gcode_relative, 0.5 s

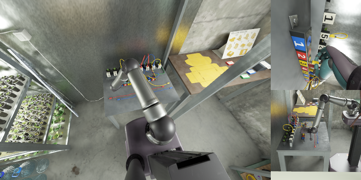R 627 65 57, 9 -84 -53, 100 7 6, 1, tips 12 33 107, 19 54 110, 6 45 64, -10 43 57, -22 41 51. Base. Head -12 58. Camera 10 140 855, 52 -11 -85, -21 -98 0

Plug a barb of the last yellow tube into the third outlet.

G91 G1 X3.8 Y0.1 Z9.4 A-6.7 B-12.3 C1.7 S0.0
